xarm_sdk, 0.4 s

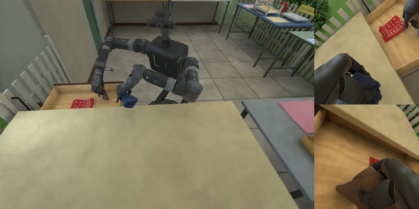R 525 -297 97, 0 0 -100, 92 40 0, 28, tips 16 31 123, 21 95 127, 4 54 128, -12 70 122, -28 71 109. L 549 45 256, 0 0 -100, -75 67 0, 8, tips 18 -28 124, 21 -51 125, 4 -51 126, -13 -49 122, -28 -90 109. Base. Camera 943 624 902, -54 -43 -72, -64 77 2
right.set_servo_cartesian([525.5, -296.7, 96.9, 179.9, -0.1, 113.3])
right.set_gripper_position(251)
right.move_thumb(16.2, 31.3, 123.4)
right.move_index(20.9, 95.0, 127.0)
right.move_middle(3.7, 54.2, 128.2)
right.move_ring(-12.3, 69.8, 122.0)
right.move_little(-27.6, 71.2, 109.2)
left.set_servo_cartesian([549.1, 44.8, 255.9, -179.7, 0.1, -131.8])
left.set_gripper_position(74)
left.move_thumb(17.7, -27.8, 123.9)
left.move_index(20.7, -51.0, 125.2)
left.move_middle(4.4, -51.5, 125.5)
left.move_ring(-13.1, -48.8, 122.3)
left.move_little(-28.0, -90.4, 108.8)
base.move(0.0, 0.0, 0.0)

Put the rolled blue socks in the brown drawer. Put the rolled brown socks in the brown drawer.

right.set_servo_cartesian([503.0, -305.4, 43.4, 179.9, -0.1, 113.4])
right.set_gripper_position(118)
right.move_thumb(16.0, 39.9, 121.1)
right.move_index(21.0, 95.8, 126.2)
right.move_middle(4.1, 45.5, 123.5)
right.move_little(-27.0, 71.7, 109.5)
left.set_servo_cartesian([549.1, 44.6, 256.3, -179.7, 0.1, -131.8])
left.set_gripper_position(4)
left.move_thumb(16.2, -39.5, 121.0)
left.move_index(20.2, -44.7, 122.8)
left.move_middle(3.9, -48.7, 124.4)
left.move_ring(-12.6, -46.6, 121.3)
left.move_little(-27.5, -90.5, 108.9)
